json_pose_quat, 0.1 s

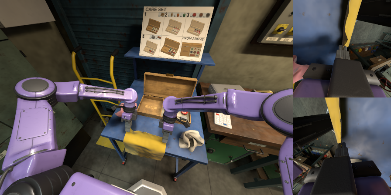R 377 -12 867, -44 -1 -90, 90 1 -44, 2. L 381 209 866, -44 -1 -90, -90 -1 44, 2. Base. Camera 129 22 1411, 69 20 -69, 27 -96 0
{"right": {"position": [0.377, -0.012, 0.867], "rotation": [0.158, -0.683, -0.694, 0.163], "gripper": 0.002}, "left": {"position": [0.381, 0.209, 0.866], "rotation": [0.161, 0.694, -0.684, -0.158], "gripper": 0.002}, "base": [0.000, 0.000, 0.000]}

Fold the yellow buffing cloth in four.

{"right": {"position": [0.400, -0.012, 0.868], "rotation": [0.157, -0.683, -0.694, 0.162], "gripper": 0.000}, "left": {"position": [0.405, 0.210, 0.867], "rotation": [0.161, 0.694, -0.684, -0.157], "gripper": 0.000}}
